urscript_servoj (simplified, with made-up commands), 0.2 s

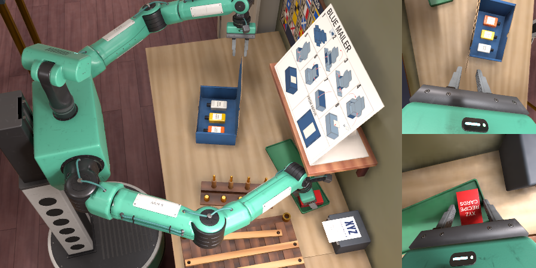R joints 91 34 -102 59 -97 58 -146, 846 -328 888, 42 -3 -91, -8 -100 -1, 69. L joints 95 33 -74 60 102 -104 -76, 728 255 1096, -8 -29 -95, -95 30 -1, 35. Torso joints 585. Base. Camera 291 -954 2373, 12 55 -82, 97 -23 -1
right: servoj([1.5806, 0.5907, -1.7878, 1.0335, -1.6952, 1.0139, -2.5400])
right: rq_move(95)
left: servoj([1.6632, 0.5773, -1.2867, 1.0416, 1.7723, -1.8203, -1.3317])
left: rq_move(175)
set_torso([0.585])
set_base([0.000, 0.000, 0.0000])

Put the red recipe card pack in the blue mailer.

right: servoj([1.5826, 0.5863, -1.7904, 1.0296, -1.6975, 1.0195, -2.5412])
set_base([0.000, 0.000, 0.0004])
